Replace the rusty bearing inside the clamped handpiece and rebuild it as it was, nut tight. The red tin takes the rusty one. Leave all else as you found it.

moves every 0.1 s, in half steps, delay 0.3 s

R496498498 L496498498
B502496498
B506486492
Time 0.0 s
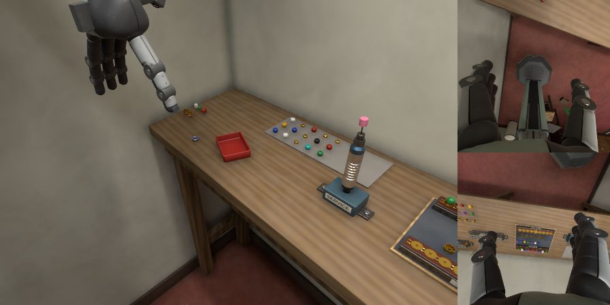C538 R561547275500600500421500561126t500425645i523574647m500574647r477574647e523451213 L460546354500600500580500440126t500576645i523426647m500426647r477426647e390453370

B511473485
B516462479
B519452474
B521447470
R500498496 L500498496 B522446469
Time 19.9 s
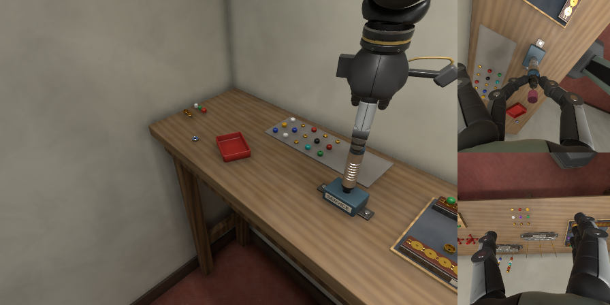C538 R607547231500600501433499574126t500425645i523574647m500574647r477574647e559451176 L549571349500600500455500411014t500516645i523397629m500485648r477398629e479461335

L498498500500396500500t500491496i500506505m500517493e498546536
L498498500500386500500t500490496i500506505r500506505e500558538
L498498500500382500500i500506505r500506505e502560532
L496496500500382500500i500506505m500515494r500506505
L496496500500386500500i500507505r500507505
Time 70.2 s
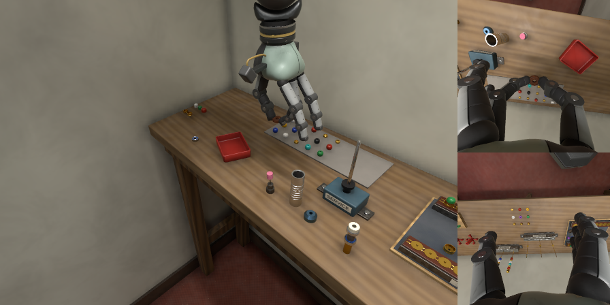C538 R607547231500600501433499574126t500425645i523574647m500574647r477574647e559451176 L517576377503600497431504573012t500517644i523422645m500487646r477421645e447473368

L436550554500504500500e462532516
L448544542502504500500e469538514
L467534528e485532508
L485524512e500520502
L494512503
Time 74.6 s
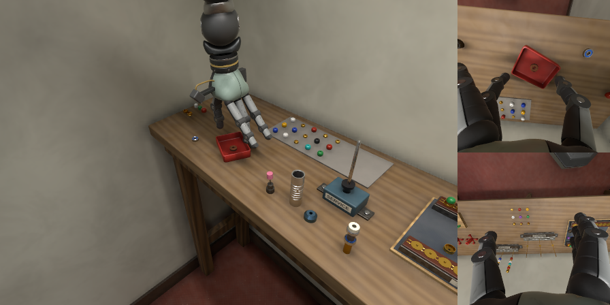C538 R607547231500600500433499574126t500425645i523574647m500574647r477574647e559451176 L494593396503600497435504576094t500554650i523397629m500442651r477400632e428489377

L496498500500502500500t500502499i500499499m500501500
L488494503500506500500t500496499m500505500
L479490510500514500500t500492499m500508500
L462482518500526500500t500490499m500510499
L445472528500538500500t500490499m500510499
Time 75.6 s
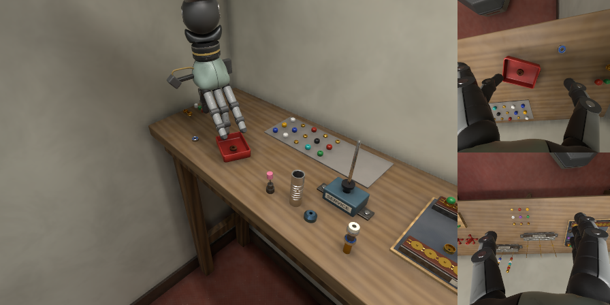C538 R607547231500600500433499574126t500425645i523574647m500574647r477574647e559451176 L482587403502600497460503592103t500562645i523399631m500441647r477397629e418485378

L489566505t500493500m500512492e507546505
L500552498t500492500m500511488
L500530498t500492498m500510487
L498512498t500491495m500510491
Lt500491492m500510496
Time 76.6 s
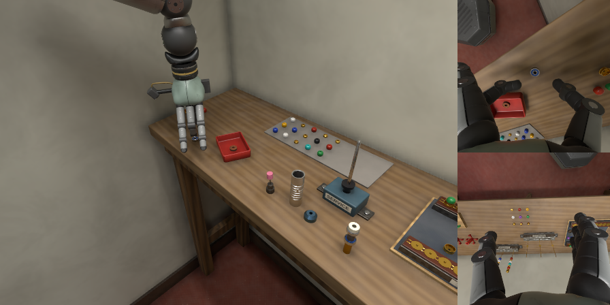C538 R606547231500600500433500574126t500425645i523574647m500574647r477574647e559451176 L469601410500600498490502600047t500540638i523399631m500475631r477397629e412494379

Lt500494500
Li500498498
L498504498
L496512498
L492524499t500499500
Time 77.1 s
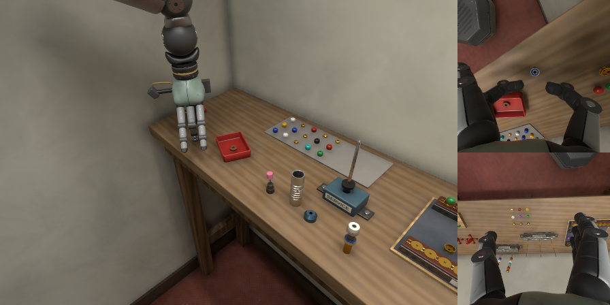C538 R606547231500600500433500574126t500425645i523574647m500574647r477574647e559451176 L469601410500600498490502600032t500527629i523399631m500477631r477397629e412494379

L490534497i500497497
L492532497
L496522498
L498512498
L500508498
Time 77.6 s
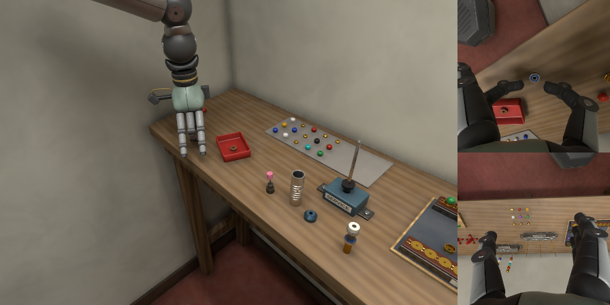C538 R606547231500600500433500574126t500425645i523574647m500574647r477574647e559451176 L468606410500600498490502599030t500525629i523399631m500477631r477397629e412497379

hold
L498502498
hold
L498500498
hold
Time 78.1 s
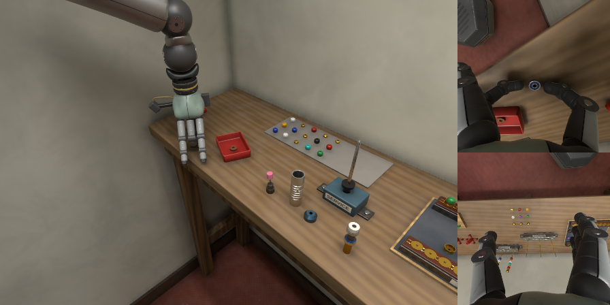C538 R606547231500600500433500574126t500425645i523574647m500574647r477574647e559450176 L468610410500600498490502600029t500524629i523399631m500477631r477397629e413499379

hold
L500500498
Lt500497500i500498498m500504500
Lt500496500m500505500
Lm500505500
Lt500497500m500505500
Lt500497500m500505500
Lm500505500
Lt500497501m500505500
Lt500499501m500502500
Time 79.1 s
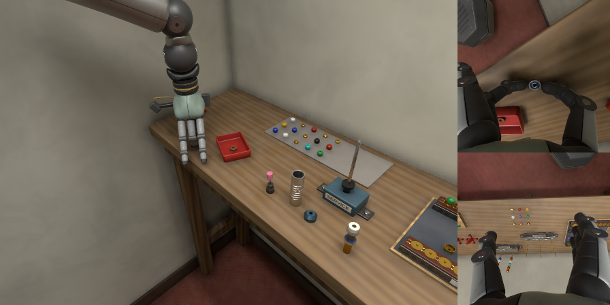C538 R606547231500600500433500574126t500425645i523574647m500574647r477574647e559451176 L468610410500600498490502600021t500521628i523400632m500482631r477397629e413499379

Lt500500499i500498498m500503498r500501501
L498502500t500498498i500501501m500505496r500506505
Li500505504m500506496
Lt500496499i500507505m500506498r500506505
Lt500497500m500504499r500506505
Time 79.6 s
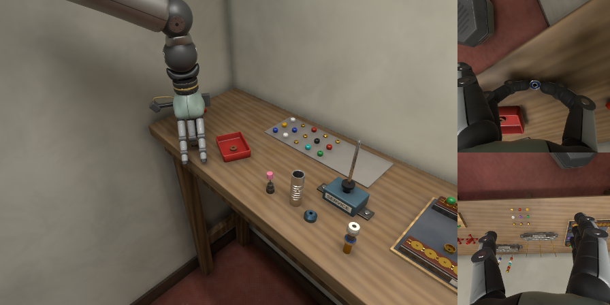C538 R606547231500600500433500574126t500425645i523574647m500574647r477574647e559450176 L468610409500600498490502600015t500519629i523400632m500486631r477397629e413499379

Li500505503r500506505
Li500505503r500506505
L498500498i500506504r500504503
hold
L498498500i500502501r500502502
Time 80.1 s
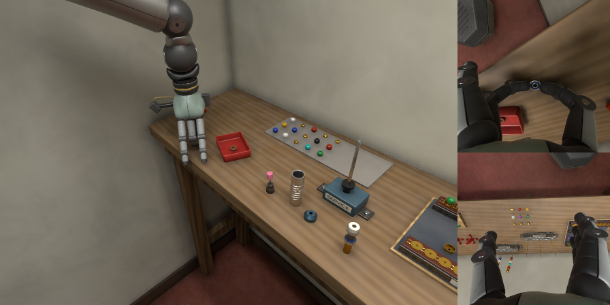C538 R606547231500600500433500574126t500425645i523574647m500574647r477574647e559450176 L468610410500600498490502600013t500519628i523408637m500487630r477403634e414499379

L500494500t500497499i500499499m500505499r500501501
L500492500i500497498
L500488498t500497498i500496498r500499499
L498486498t500495498i500498499m500506497r500499499
L498486500i500501500m500507497r500500499
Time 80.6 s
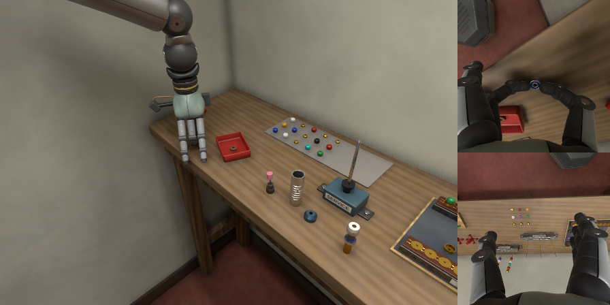C538 R606547231500600500433500574126t500425645i523574647m500574647r477574647e559451176 L468609410500600497490503600012t500518629i523413641m500488630r477405636e413499379

L498490500t500494498i500502501m500508496r500501500
Lt500494497i500503502m500509495
L498498498t500493497i500504503m500510495r500499499
Lt500493496i500506503m500511494r500498499
hold
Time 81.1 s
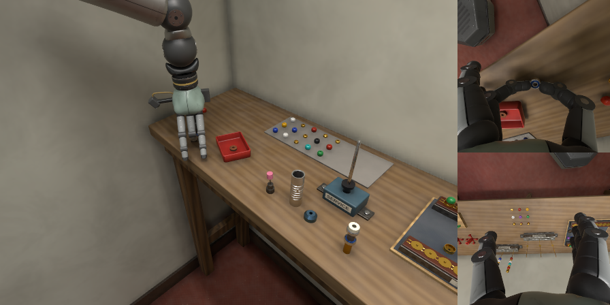C538 R606547231500600500433500574126t500425645i523574647m500574647r477574647e559450176 L468607410500600498490502600011t500517629i523412640m500488631r477409638e413497379

L498492498t500492496m500512493r500498499
L498482498i500504502
L500464498
L500442498i500504502r500501500
L509422491
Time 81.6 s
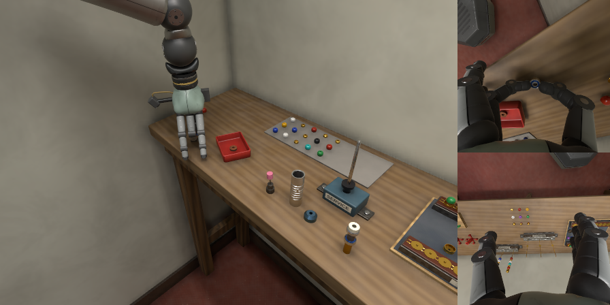C538 R606547231500600500433500574126t500425645i523574647m500574647r477574647e559451176 L468606410500600498490502600011t500517629i523418643m500488631r477410640e412497379

L522412479500498500500r500502501
L540416465500490500500r500505503
L561436451498482502500r500506503e544472497
L574454441498478502500e560476495
L581468436498480502500e568476492
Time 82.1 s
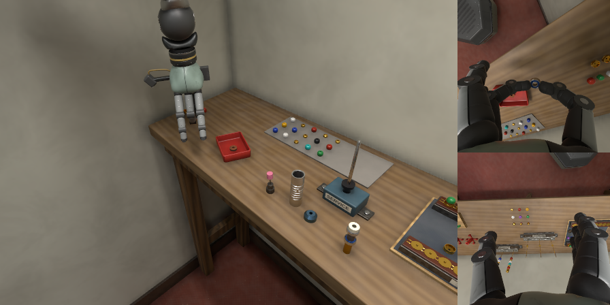C538 R606547231500600500433500574126t500425645i523574647m500574647r477574647e559450176 L471590408500600498490502599011t500517629i523422645m500488631r477412640e409490379

L581474436500480502500r500504502e573474488
L581474434500480500500e573478486
L579476435498480500500e576474479
L579474435498480500500e582476475
L579474437498480500500e577486473
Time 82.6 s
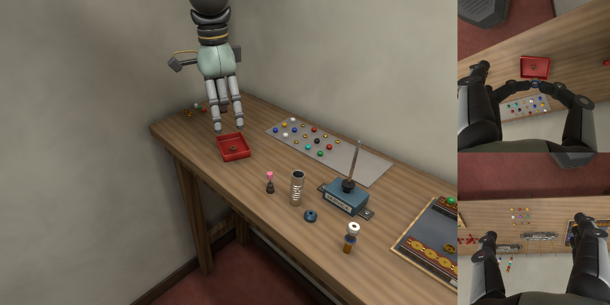C538 R607547231500600500433500574126t500425645i523574647m500574647r477574647e559450176 L491578393499600498472502596011t500517629i523422645m500488631r477418643e424482377

L579474437498480500500e581478465
L577476437498480500500e582482460
L577474437500480500500e578492459
L577476435500480500500e579492453
L579476435498480500500e582486442
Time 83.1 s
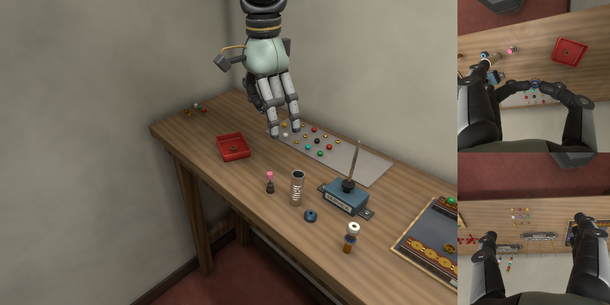C538 R607547231500600500433500574126t500425645i523574647m500574647r477574647e559451176 L514571375499600496454503589011t500517629i523422645m500488631r477421645e444476370

L578478439498478500500e580494439
L578480439500478500500e577504435
L570496442500480498500e573508435
L555520453498486498500e560518445
L533532472
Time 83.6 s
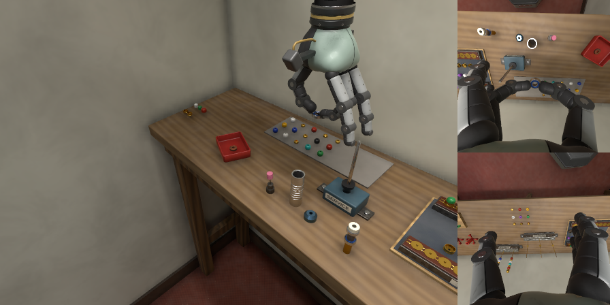C538 R607547231500600500433499574126t500425645i523574647m500574647r477574647e559450176 L536565358499600495437503578011t500517629i523422645m500488631r477421645e465473357

L513530488500498498500
L500520498
hold
hold
hold
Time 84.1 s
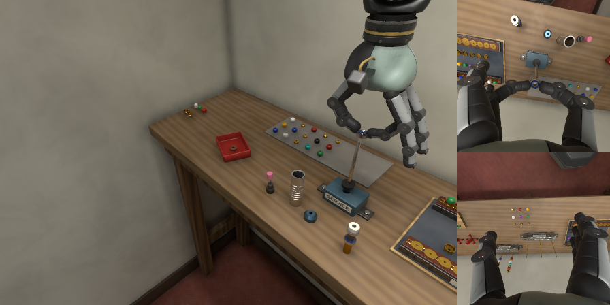C538 R607547231500600501433499574126t500425645i523574647m500574647r477574647e559450176 L550569348499600494429504570011t500517629i523422645m500488631r477421645e477477346

hold
hold
hold
L492498503
hold
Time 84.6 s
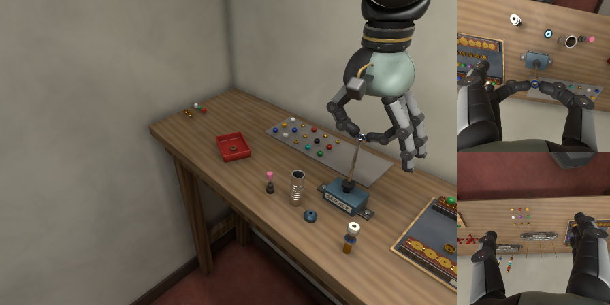C538 R607547231500600501433499574126t500425645i523574647m500574647r477574647e559450176 L550571348500600494429504570011t500517629i523422645m500488631r477421645e477477346

hold
hold
hold
L498502500
L498504502
L496506500
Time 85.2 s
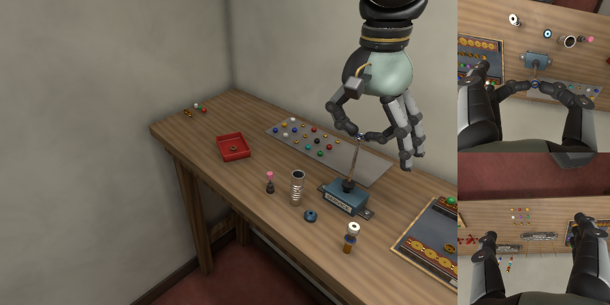C538 R607547231500600500433499574126t500425645i523574647m500574647r477574647e559450176 L549570348500600494429504570011t500517629i523422645m500488631r477421645e477477346

L496506500
L496506500
L496506500
L496506498
L496508498
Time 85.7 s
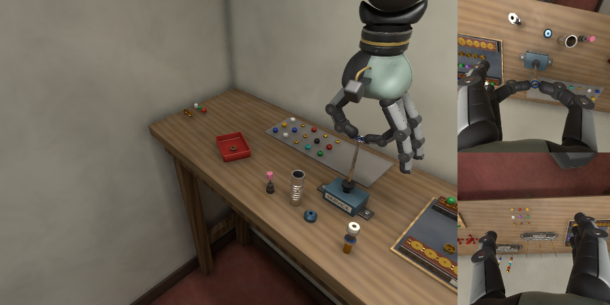C538 R607547231500600500433499574126t500425645i523574647m500574647r477574647e559450176 L550572348500600494429504570011t500517629i523422645m500488631r477421645e477478346

hold
hold
hold
hold
L496504498
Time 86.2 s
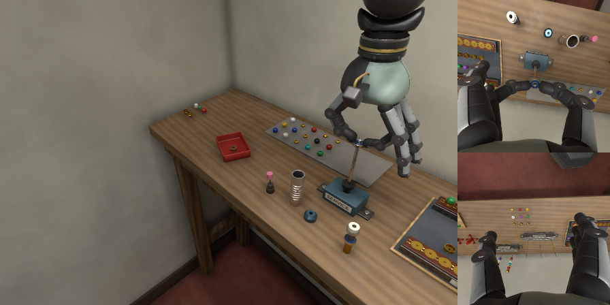C538 R607547231500600500433499574126t500425645i523574647m500574647r477574647e559450176 L550574349500600494429504570011t500517629i523422645m500488631r477421645e478479346

L496510498
L496522500
L496532500
L496544500
L498552500
L498552500
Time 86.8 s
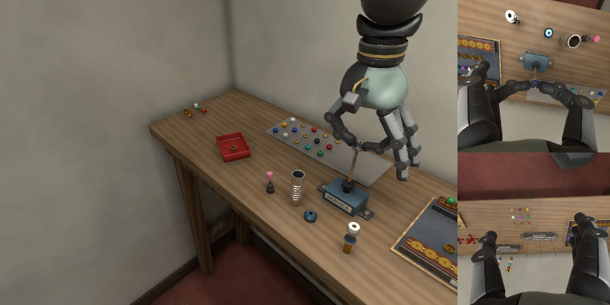C538 R607547231500600500433499574126t500425645i523574647m500574647r477574647e559450176 L550577349500600494429504570011t500517629i523422645m500488631r477421645e478481347

L496544500
L496532500
L496522500
L496514500
L496508500t500494496m500509496r500501500
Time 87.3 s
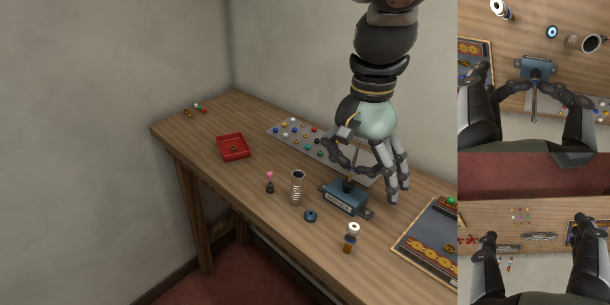C538 R607547231500600501433499574126t500425645i523574647m500574647r477574647e559450176 L550590349500600494429504570011t500517629i523422645m500488631r477421645e480490346

Lt500498499m500503499
L498500498t500501500m500499500r500499500
Lr500499500
L496498500t500502500
L496490500t500502500m500498500
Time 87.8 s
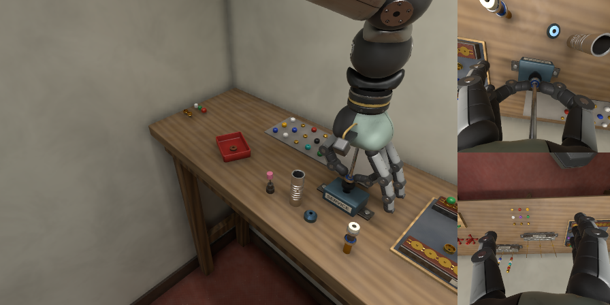C538 R607547231500600501433499574126t500425645i523574647m500574647r477574647e559450176 L550594349500600495429504570011t500517629i523422645m500488631r477422645e480492346

L496480498t500503500i500492496m500495500r500493496
L496462498t500506500i500486492m500492500r500487492
L496446500t500507500i500486492m500491500r500486492
L496428500t500504500i500487491r500487491e499454492
L496420500500500502500i500489492r500489491
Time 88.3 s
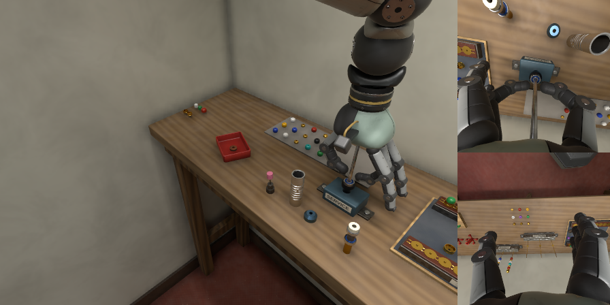C538 R607547231500600500433499574126t500425645i523574647m500574647r477574647e559450176 L550592349500600494429504570015t500519629i523421644m500486631r477420644e480491346

L496424500i500491493m500499499r500495496
L496438498r500492493
L496458500i500496497
L496474500r500496496
L496488500r500497497
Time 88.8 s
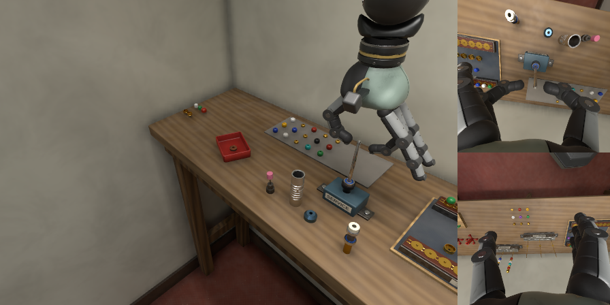C538 R607547231500600501433499574126t500425645i523574647m500574647r477574647e559451176 L550574349499600495429503570029t500524629i523401632m500478631r477404635e478479346

Lr500496497
Lr500496496
Lr500497497
Lr500499499
Lt500505506m500494506
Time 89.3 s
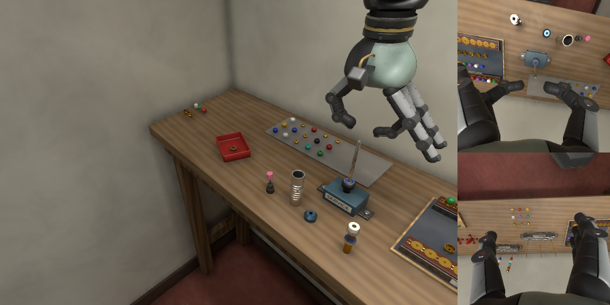C538 R607547231500600500433499574126t500425645i523574647m500574647r477574647e559451176 L550568349499600495429503570029t500524629i523397629m500478630r477400632e478476345

Lt500519514m500478515
L496498498t500538517m500460517
Lt500542511m500456510
hold
Lt500519499m500485498
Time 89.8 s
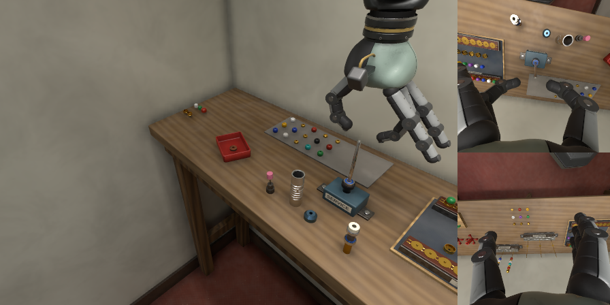C538 R607547231500600500433499574126t500425645i523574647m500574647r477574647e559451176 L550568349499600495429503570051t500534638i523397629m500465641r477397629e478476345

Lt500510498
hold
Lt500500499m500501500
L496490498t500495500m500505500
L493482493t500492500m500508500
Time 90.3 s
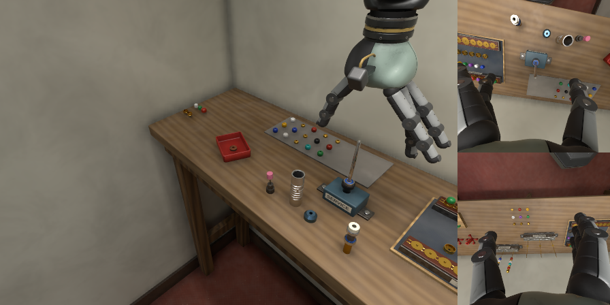C538 R607547231500600501433499574126t500425645i523574647m500574647r477574647e559451176 L550568348499600495429503570126t500574646i523397629m500426647r477397629e477476345

L487486473500498498500t500490500m500510500
L480500452500498496500t500490500m500511500
L476524432502498496500t500492500m500511500
L474544427502498496500t500494499m500511499
L475556424499496494500t500494499m500511499
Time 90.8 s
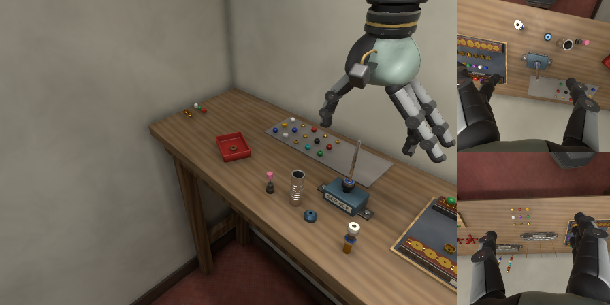C538 R607547231500600500433499574126t500425645i523574647m500574647r477574647e559451176 L548566344500600495428504570111t500565646i523397629m500436647r477397629e476474346

L476560428499496494500t500494499m500511500e503530508
L480560444t500493499m500511500
L486552463500500498500t500492500m500511500
L490540479t500492500m500512500
L495526493t500491500m500512500
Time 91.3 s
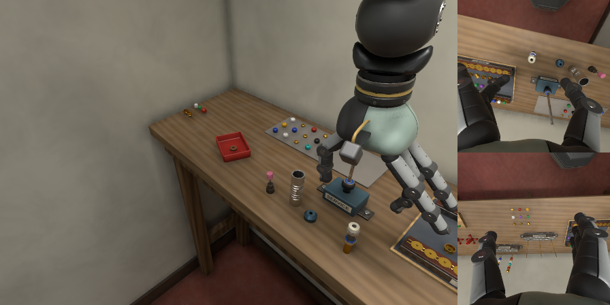C538 R607547231500600500433499574126t500425645i523574647m500574647r477574647e559451176 L543579325505600496427506568085t500556645i523397629m500453646r477397629e474480351

L496512498t500491500m500512500
Lt500491500m500512500
Lt500491500m500505500
Lt500490500m500505500
Lt500489500m500503500
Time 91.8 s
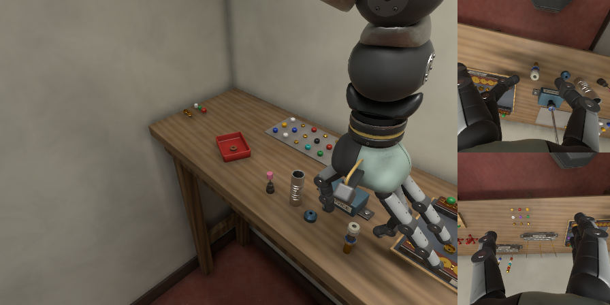C538 R607547231500600500433499574126t500425645i523574647m500574647r477574647e559450176 L542588321505600496427507568057t500545645i523397629m500469646r477397629e475486351

Lt500488500m500503500
Lt500495500m500501500
Lt500497499i500501501m500507498r500502502
Lt500499500i500501500m500501500r500501500
L498498500t500496500r500500499
